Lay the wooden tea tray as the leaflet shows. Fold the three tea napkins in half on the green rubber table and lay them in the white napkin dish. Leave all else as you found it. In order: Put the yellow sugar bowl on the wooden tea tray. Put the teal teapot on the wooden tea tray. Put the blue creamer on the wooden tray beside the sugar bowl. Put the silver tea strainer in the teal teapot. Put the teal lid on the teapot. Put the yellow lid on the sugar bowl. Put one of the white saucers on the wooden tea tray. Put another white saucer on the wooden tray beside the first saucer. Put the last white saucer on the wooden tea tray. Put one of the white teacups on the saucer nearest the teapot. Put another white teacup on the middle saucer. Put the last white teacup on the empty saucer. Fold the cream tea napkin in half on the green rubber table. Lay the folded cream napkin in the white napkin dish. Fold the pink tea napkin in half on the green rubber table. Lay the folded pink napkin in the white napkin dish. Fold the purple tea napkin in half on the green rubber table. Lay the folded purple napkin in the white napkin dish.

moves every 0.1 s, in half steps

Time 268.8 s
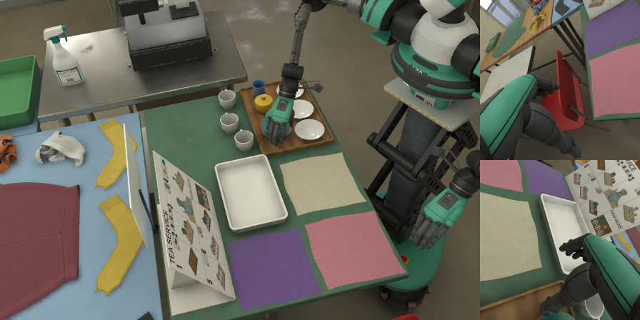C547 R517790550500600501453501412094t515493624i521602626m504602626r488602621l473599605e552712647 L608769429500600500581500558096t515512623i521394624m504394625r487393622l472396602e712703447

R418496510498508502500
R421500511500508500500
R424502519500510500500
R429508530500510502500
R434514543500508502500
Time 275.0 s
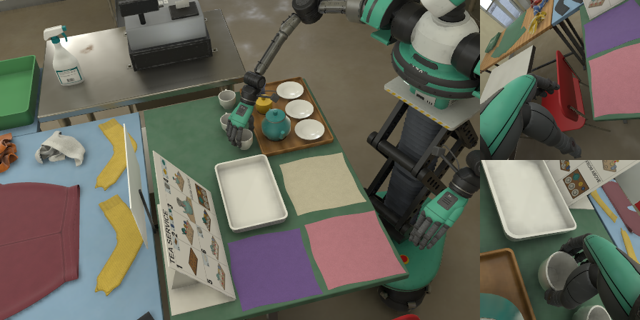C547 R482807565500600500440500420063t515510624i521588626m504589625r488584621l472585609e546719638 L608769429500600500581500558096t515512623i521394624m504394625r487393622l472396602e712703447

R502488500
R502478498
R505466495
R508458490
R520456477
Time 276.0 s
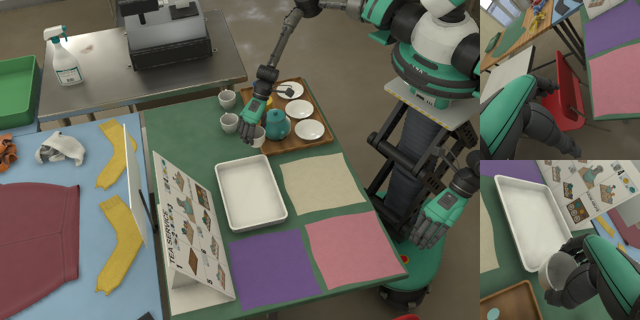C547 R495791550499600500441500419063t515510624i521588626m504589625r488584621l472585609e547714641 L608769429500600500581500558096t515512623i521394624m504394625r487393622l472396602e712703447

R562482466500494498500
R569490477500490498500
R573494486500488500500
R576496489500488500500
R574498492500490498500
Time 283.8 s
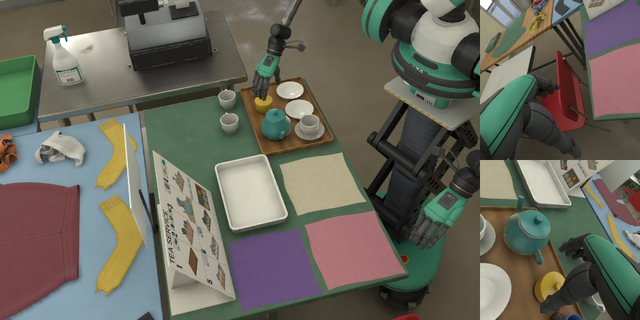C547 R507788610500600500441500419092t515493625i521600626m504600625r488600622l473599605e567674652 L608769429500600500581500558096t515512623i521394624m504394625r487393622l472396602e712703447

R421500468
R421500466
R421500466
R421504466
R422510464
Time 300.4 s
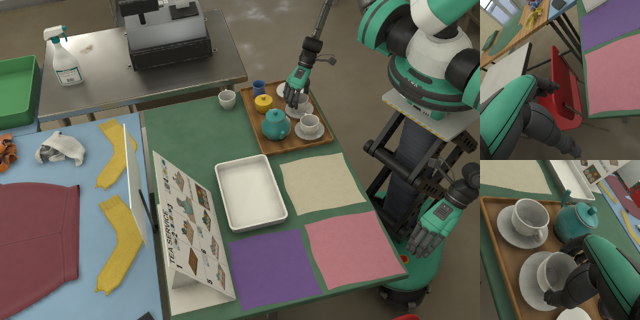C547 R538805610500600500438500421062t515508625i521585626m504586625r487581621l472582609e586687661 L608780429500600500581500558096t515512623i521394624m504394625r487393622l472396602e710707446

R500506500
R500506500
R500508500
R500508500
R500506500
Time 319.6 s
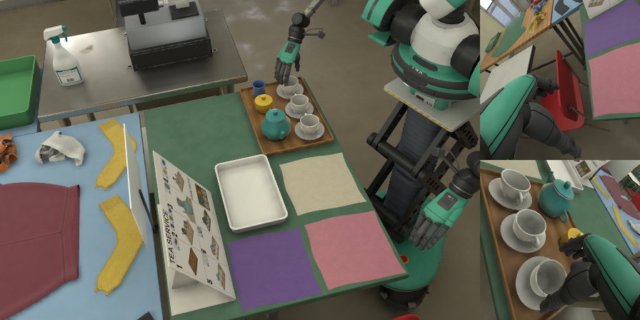C547 R531797641499600500444499417092t515494625i521600626m504600625r487601622l472598606e600689668 L608769429500600500581500558096t515512623i521394624m504394625r487393622l472396602e710696446

R500498500e541544509
Re543550507
Re546556504
Re545564500
Re526546498
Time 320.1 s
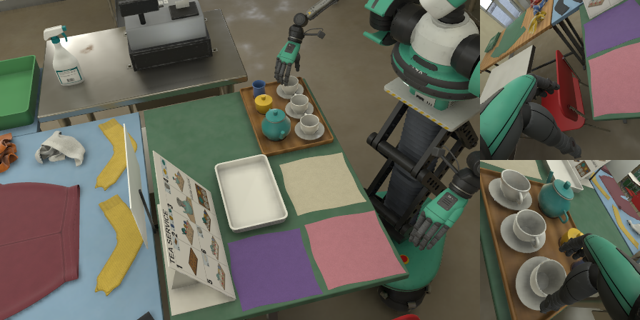C547 R531797641499600499443499418092t515494625i521600626m504600625r487601622l472598606e612704669 L608769429500600500581500558096t515512623i521394624m504394625r487393622l472396602e710696446

hold
hold
hold
B501501495
Rl500502499 L500500500 B504504483
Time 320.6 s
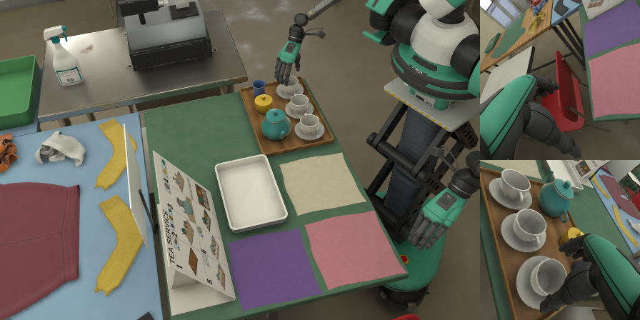C547 R531797642500600500443499418092t515494625i521600626m504600625r487601622l472598606e614706669 L607769429500600500582500558096t515512623i521394624m504394625r487393622l472396602e709696446

B507508467
B510511452
B513513441
B515514435
B516515433
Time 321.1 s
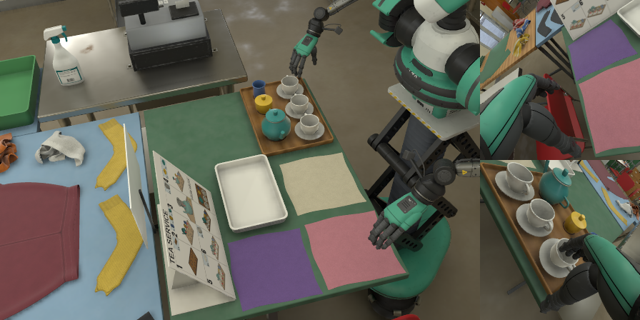C547 R550796653499600500427499432092t515494625i521600626m504600625r487601622l472599605e634705664 L580770430500600500592500539096t515512623i521394624m504394625r487393622l472396602e686696427

B515514435
B513512442
B510510453
B507508468
B503504484
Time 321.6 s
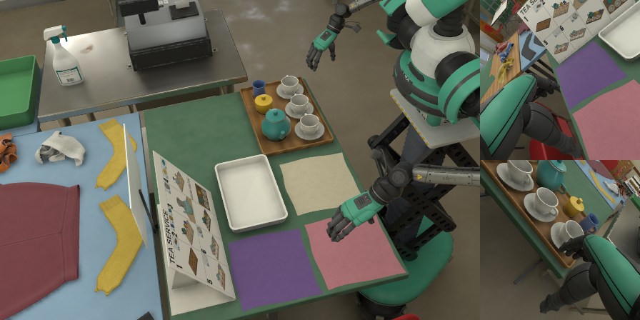C547 R566796659499600500416499445092t515494625i521600626m504600625r487601622l472599605e654706655 L557770434500600500597500523096t515512623i521394624m504394625r487393622l472396602e658696412

hold
hold
hold
hold
hold
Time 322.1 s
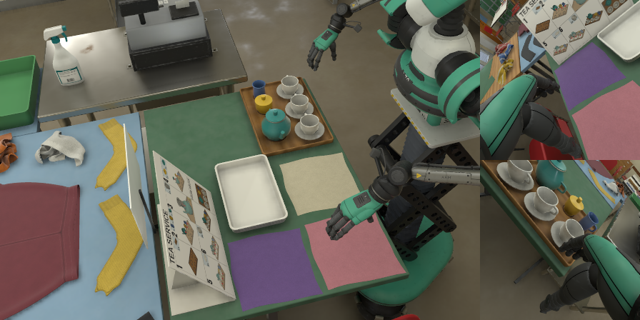C547 R568797660499600500416499446092t515494625i521600626m504600625r487601622l472599605e654705654 L557769435500600500597500522096t515512623i521394624m504394625r487393622l472396602e657696411

hold
hold
hold
hold
E511502
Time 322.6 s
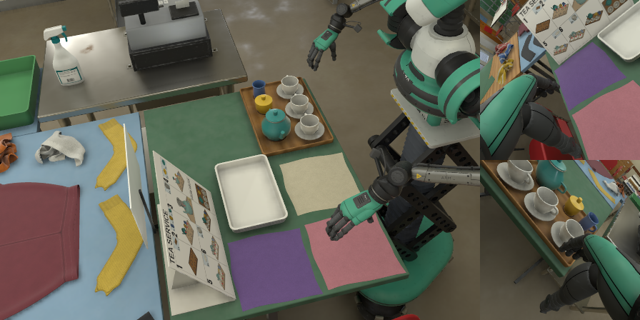C547 R567797660499600500416499446092t515494625i521600626m504600625r487601622l472599605e654705654 L557769435500600500597500522096t515512623i521394624m504394625r487393622l472396602e657696411

E537506
E571510
E602515
E622518
E626519
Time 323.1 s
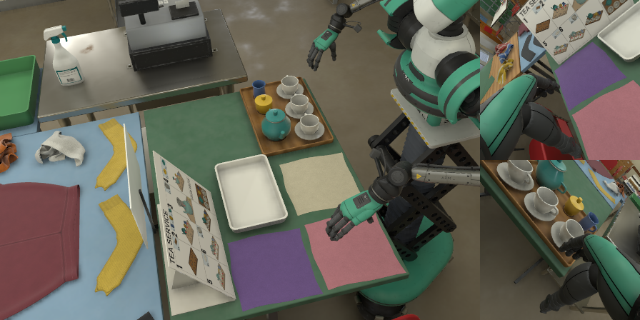C547 R567797660499600500416499446092t515494625i521600626m504600625r487601622l472599605e654705654 L557769435500600500597500522096t515512623i521394624m504394625r487393622l472396602e657696411

E615517
E588513
E553507
hold
hold
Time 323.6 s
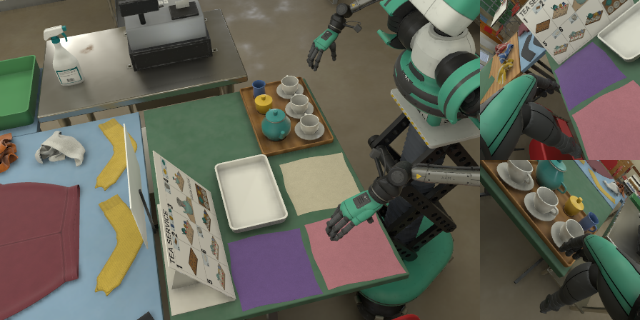C547 R567797660499600500416499446092t515494625i521600626m504600625r487601622l472599605e654705654 L557769435500600500597500522096t515512623i521394624m504394625r487393622l472396602e657696411

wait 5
Rt500499500i500501500
Rt500497499i500503499m500502500r500501500l500502499
Rt500495499i500504499m500504500r500503500l500503499
Rt500495499i500504499m500505500r500505500l500504498
Ri500503499m500504500r500505500l500504498
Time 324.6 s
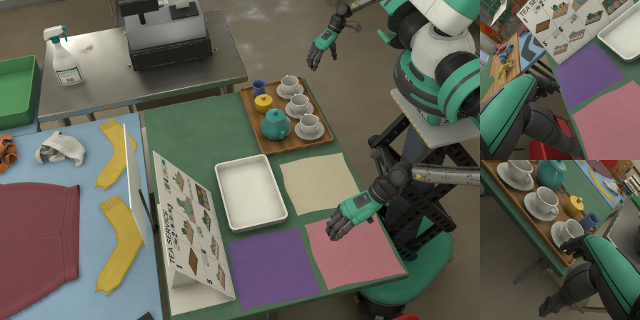C547 R567797660499600500416499446096t515489623i521605624m504604626r487605622l472601604e654705654 L557769435500600500597500522096t515512623i521394624m504394625r487393622l472396602e657696411

hold
hold
hold
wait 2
R494498499500500502500
R481494496503498507500
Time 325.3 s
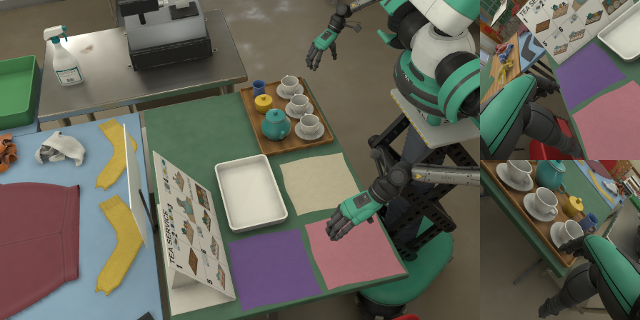C547 R566796660498600500416498446096t515488623i521602625m504606626r487607622l472604602e654706654 L557769435500600500597500522096t515512623i521394624m504394625r487393622l472396602e657696411

R461486493504498511500e484494509
R440480486506496518500e470486516
R422474480507496524500e465486517
R408468473508496528500e457488519
R400466463509498531500e450486519
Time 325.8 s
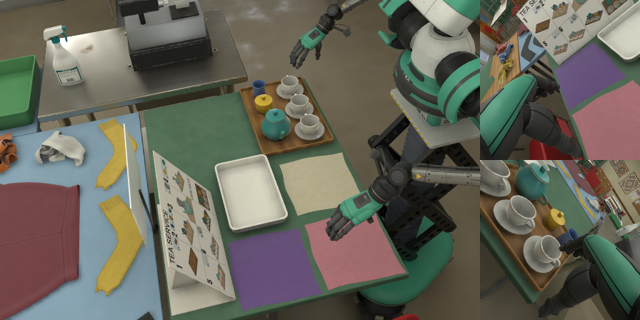C547 R549790656481598505419487443096t515488623i521602625m504606626r487607622l472604602e646703658 L557770435500600500597500522096t515512623i521394624m504394625r487393622l472396602e657696411

R392464453511500533500e442486520
R390466444511502533500e432492519
R393468437510504529500e430498517
R403476431511508525500e421498515
R415486421512512521500e418504510
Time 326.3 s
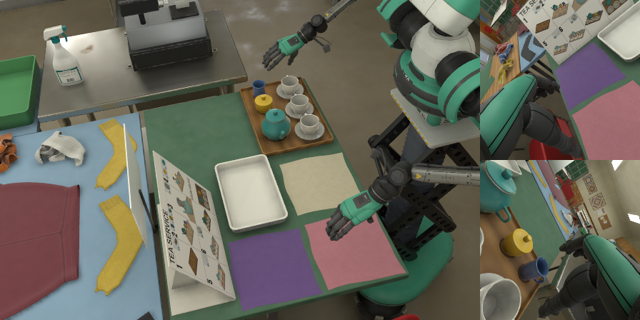C547 R517781638454587517423470444096t515488623i521602625m504606626r487607622l472604602e627700663 L556769435500600500597500522096t515512623i521394624m504394625r487393622l472396602e657696411

R434498413511514513500e417510506
R449510398512514503500e410520500
R471520387512514492500
R503536378513510478500
R527534365509502469500
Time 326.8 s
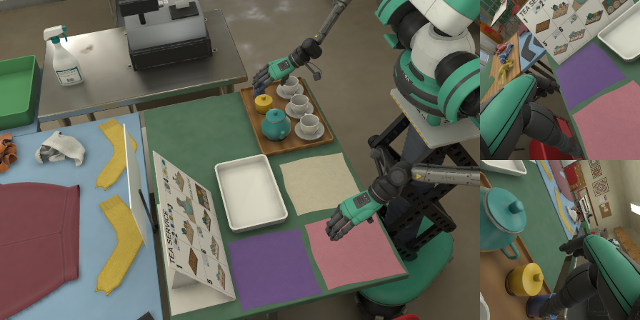C547 R510786609463588531415482450096t515488623i521602625m504606626r487607622l472604602e602706662 L556769435500600500597500522096t515512623i521394624m504394625r487393622l472396602e657696411

R537516348499490467500
R540494341489478469500
R546478344482472471500e445538471
R552470354482470473500e451538470
R558468370482468473500e456536467
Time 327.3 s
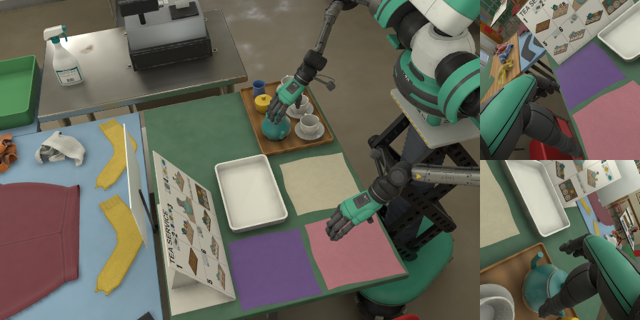C547 R521785571482597517424498435096t515488623i521602625m504606626r487607622l472604602e583717654 L556769435500600500597500522096t515512623i521394624m504394625r487393622l472396602e657696411

R559462386483468478500e462528469
R559464405486472480500e469524474
R554466426488476483500e475520476
R544472444489480487500e482516480
R534478461492484490500e487512487
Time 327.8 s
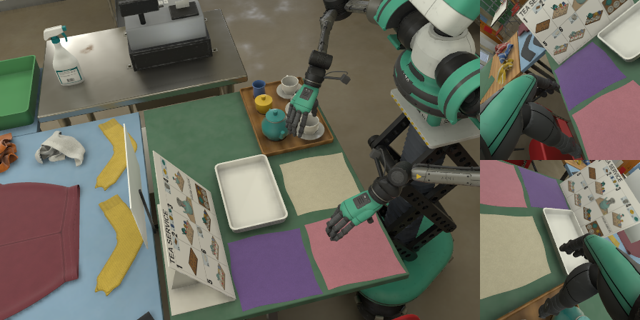C547 R537776546497600502443500418096t515488623i521602625m504606626r487607622l472604602e575723647 L557770435500600500597500522096t515512623i521394624m504394625r487393622l472396602e657696411

R520486476495490495500
R509494490
hold
hold
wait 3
R500500502
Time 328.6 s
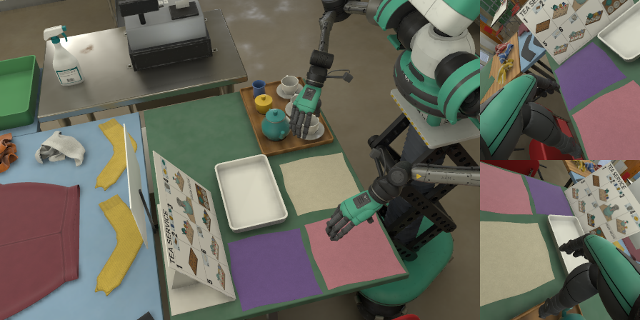C547 R539774543500600500447500415096t515488623i521602625m504606626r487607622l472604602e574724646 L556769435500600500597500522096t515512623i521394624m504394625r487393622l472396602e657696411

hold
hold
hold
R500500500
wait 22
R506508499t500507502i499500500m500498500r500498500l500498501 L503508513500506500500t500498501i500502501m500502500r500502500l500501501
R512516501t500512501i500494500m500493500r500492500l500494503 L508516528500512500500t500493501i500507501m500508500r500508500l500505503
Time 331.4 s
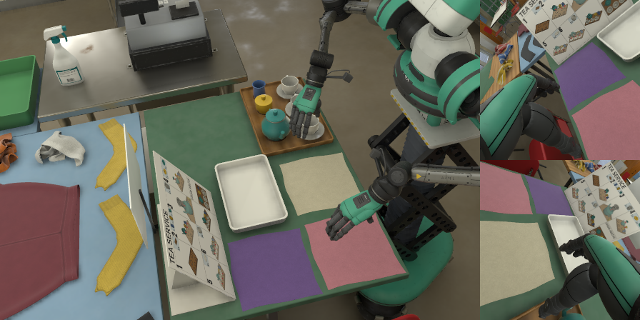C547 R539774543499600500447500415096t515488623i521602625m504606626r487607622l472604602e574724646 L556770435500600500598500522096t515512623i521394624m504394625r487393622l472396602e657696411

R518526502t500516501i500491500m500489500r500488500l500492504 L513524544500518500500t500489501i500511501m500512500r500512500l500508504
R522532501500500498500i500490500m500488500r500488500 L514530556500522500500t500488500i500513500m500512500r500512500l500508504
R525534499t500510500i500491500m500488500r500488500l500495502 L514536563500524500500t500488500i500511500m500512500r500512500l501508504
R525534499t500512500i500490500m500488500r500488500l500493503 L514536563500524500500t500488500i500512500m500512500r500512500l501507503
R525536499t500514500i500490500m500488500r500488500l500488503 L515534561500524500500t500486500i500512500m500512500r500512500l501509502
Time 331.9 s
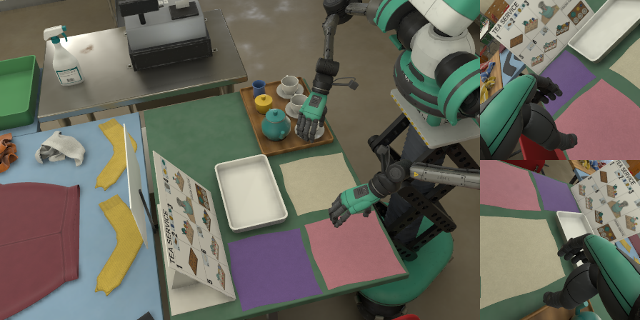C547 R546783543500600500447500415064t515508625i521587626m504588625r487589622l472594607e576727646 L560779451500600500600500501068t515495624i521412625m504412625r488412622l473408608e655702410

R525536499t500512500i500491500m500488500r500488500l500485502 L517536561500524500500t500487500i500512500m500512500r500512500l500512501
R527534500t500510500i500489500m500488500r500488500l500487500 L515536561500524500500t500489500i500512500m500512500r500512500l500512500
R524534501t500499500i500492500m500493500r500493500 L515534561500526500500t500491500i500505500m500510500r500510500l499511500
R524534501t500504499i500496499m500499499r500495500l500495500 L515534561502526500500t500498500i500505500m500505500r500505500l500504500
R526536502t500499500i500496500m500498500l500498500 L515536561502524500500t500498500i500503500m500503500r500503500l500505500
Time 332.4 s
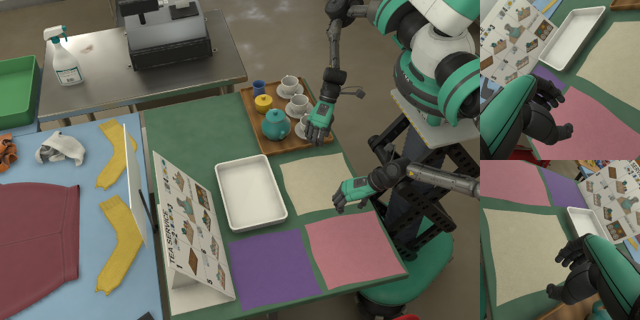C547 R552793543500600500447500415040t515519624i521574626m504574625r487574622l472577609e578731647 L565788468500600500597500477037t515479624i521426625m504428625r488428622l472424609e651713410

R526534502t500503500i500497500m500496500r500497500l500496500 L517536561500524500500t500502500i500501500m500501500
R526532504t500502500i500498500m500499500 L517536559500524500500t500495499i500503499m500502499
R528532504t501512498i500493498m500497499 L520538556500520500500t500499500i500501500m500501500
R530532505t500501500i500498500m500499500 L523540552500514500500t500496500i500503500m500501500
R530530505t500506499i500495500m500497500 L527542551500512500500t501490498i500506499m500503499
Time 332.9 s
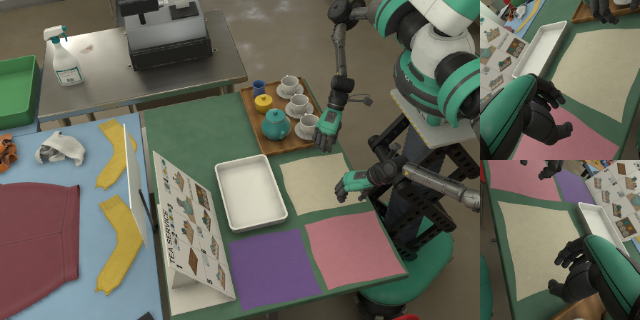C547 R560802544500600500447500415027t516528623i521567625m504571625r487571622l472573609e582735647 L570799483500600500591500459033t515478624i521430625m504430625r488429622l473427609e648728413

R531530507t499496501i500503501m500499501 L527542551500512500500t500498500i500501500m500501500
R531530507 L527542551500512500500t499502500i500498500m500499500
R529530507 L526540549500512500500t499505501
R524524503t500498500 L522532540500510500500
R518518502 L516524528500508500500
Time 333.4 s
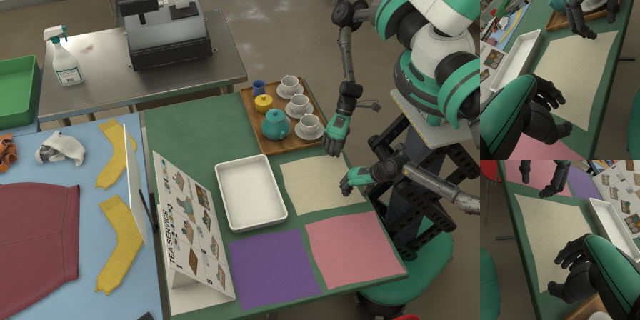C547 R567810545500600500447500415031t515524624i521570626m504570626r487571622l472573609e585738648 L577810497500600500586500449032t515476624i521430625m504430625r488429622l473427609e647740418

L507512514
R502502500 L501502504
L500500500
hold
hold
R498504500 L502504500
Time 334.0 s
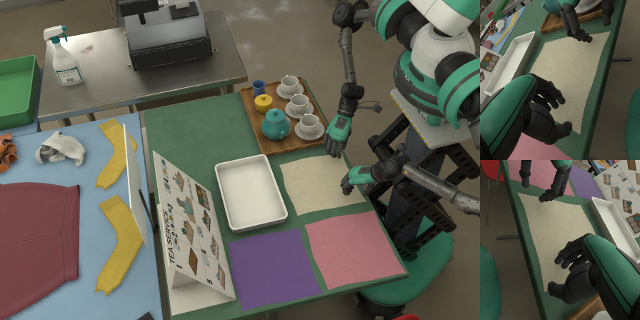C547 R568812546500600500447500415032t515523624i521570626m504570626r487571622l472573609e586738648 L578812498500600500585500447032t515476624i521430625m504429625r488429622l473427609e647742419

R497508497 L502508500
R495508497 L500510502502500500500
R495508497 L500510500
R495510497 L502510500
R497510497 L502510500
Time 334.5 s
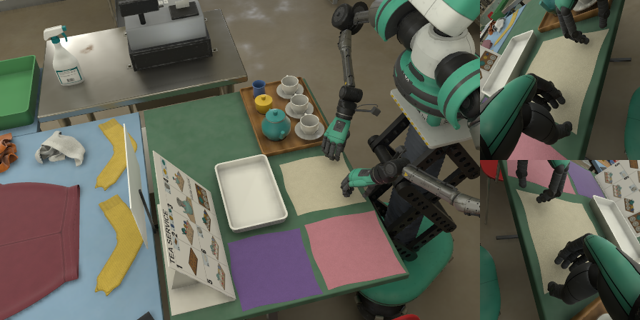C547 R567814545500600500447500415032t515523624i521570626m504570626r487571622l472573609e585740646 L578815499500600501585500447032t515476624i521430625m504429625r488429622l473427609e648742420

R498508500 L500510500
R498510500 L500508500
R498510500 L500508502
R500510500 L500510500
R500510500 L500510500
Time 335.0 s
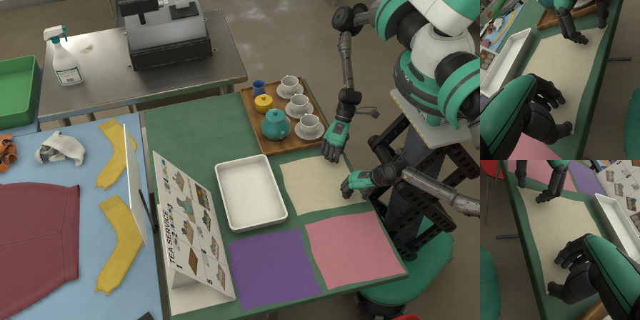C547 R567817545500600500447500415032t515523624i521570626m504570626r487571622l472573609e586741646 L578817499500600500585500447032t515476624i521430625m504429625r488429622l473427609e648744420

R500510500 L500510500
hold
R500498500 L500496500
Rm500502500
R500500500
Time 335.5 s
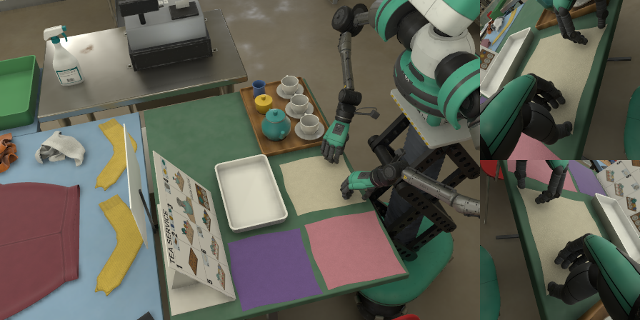C547 R567817544500600500447500415032t515523624i521570626m504570626r487571622l472573609e586741645 L578818499500600500585500447032t515476624i521430625m504429625r488429622l473427609e648744421

hold
Rm500500501
Rm500499500
R500500502 L500500500
R500504502 L500504500
R502506500 L500506500
R502506500 L500506500
Rm500501500 L500506500
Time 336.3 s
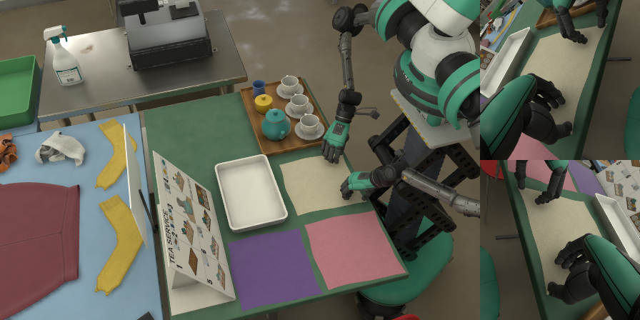C547 R567818544500600500447500415032t515523624i521570625m504570625r487571622l472573609e586741645 L578818499500600501585501447032t515477624i521430625m504429625r488429622l473427609e648744421

hold
Ri501500500
hold
Rm500500501 Lt501500501
hold
Li500499501
Rt500501501i500501500
hold
Rm501501501 L498500500
L498502498498500498500i500500499
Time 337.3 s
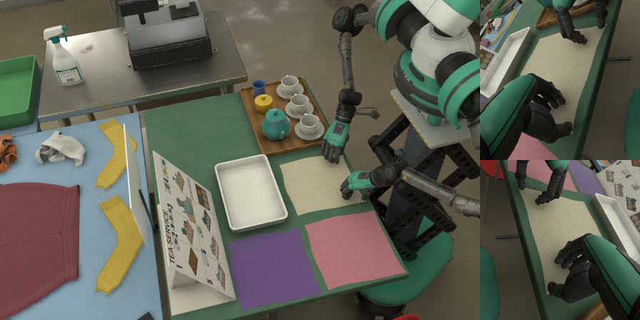C547 R567817544500600500447500415032t515523625i521571625m504570625r487571622l472573609e586741645 L578818499500600500585500447032t515477625i521430626m504429625r488429622l473427609e648745421

L497502497
Ri500499500 L497500495
Rt500501499 L497500497498500498500t500500499
L497502497
Rm500501500
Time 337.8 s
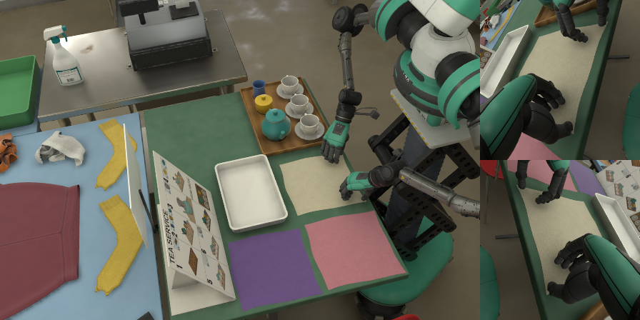C547 R566817544500600500447500415032t515523624i521570625m504570625r487571622l472573609e586741645 L577818498502600499585498447032t516477624i521430625m504430625r488429622l473427609e647745421

Lt499500500i500499501
Rt500501500 Lt499498500r500504500l500504500
Lt500493499i500501500m500501500l500505500
Lt500501500i500499500m500500501r500499500l500499500
Lt500502500r500497500l500497500
Rm499502501 L500504500
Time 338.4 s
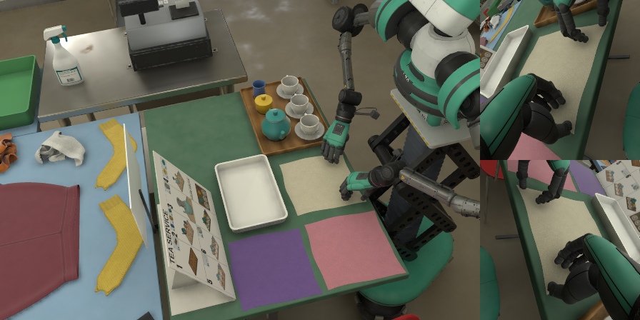C547 R567818544500600500447500415032t515523624i521570625m504570625r487571622l472573609e586741645 L577818498502600499585498447031t515476624i521431625m504431625r488429622l472427609e647745421

Lm500499500
L500506498
Li500498501
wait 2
Rm500501501 Li500497501
Rt501501500i500501500
hold
Rm501502501
Li500496501
Ri500499500
R500506500t500505500i500495500m500496501r500495500l500495500 L498504500t500496500i500504500m500505500r500505500l500505500
R498506498m500495500 L498506502i500505500
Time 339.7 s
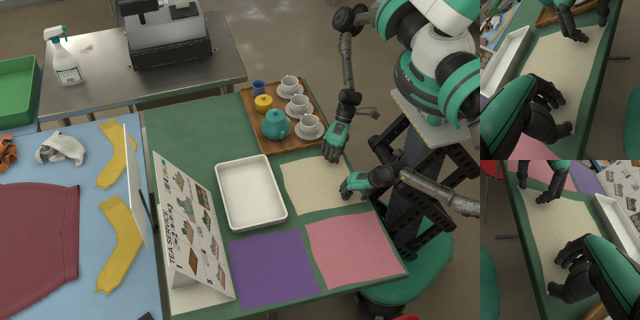C547 R566817544500600500447500415030t515524625i521568625m504569625r487569622l472571609e586741645 L577818499501600500585499447028t515475624i521432625m504432625r488431622l472429609e647745421

R497506495i500495500r500495500l500495500 L496506501i500505500r500505500l500505500
R499506496t500506500i500495500m500494500r500495500l501495500 L496506501500500500500t500497500i500505500m500505500r500505500l500505500
R497506495t500502500i500495500r500495500l501495500 L496506501t500497500i500505500m500505500r500505500l500505500
R497506495i500495500m500495500r500495500l500495500 L498504502i500505500r500505500l500505500
R495506495i500495500m500494500r500494500l500495500 L496506501t500497500i500505500m500505500r500505500l500505500
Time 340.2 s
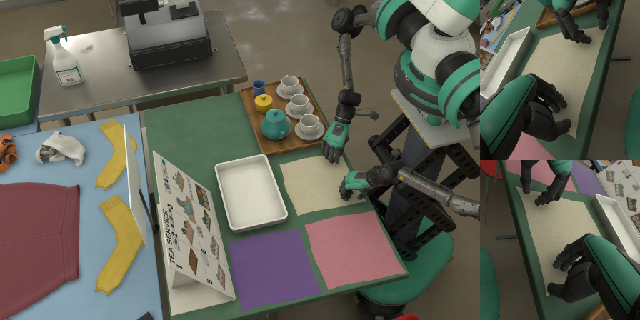C547 R566817543500600500447500415026t514522625i521561625m504564626r487561622l472563609e585742644 L576818499501600500585500447017t515471624i521439626m504439625r488439622l472437609e646746422

R495506495i500495500m500494500r500495500l500496500 L496506501t500496500i500506500m500505500r500505500l500505500
R495506495i500495500m500494500r500494500l500495500 L498506502i500505500m500505500r500505500l500505500
R497504495i500494500m500494500r500494500l500495500 L496506501t500495500i500506500m500505500r500506500l500505500
R497504495i500494500m500494500r500494500l500495500 L496506501t500496500i500506500m500505500r500506500l500505500
R497506495i500494499m500494499r500494500l500495500 L498506502t500496500i500506500m500505500r500506500l500505500
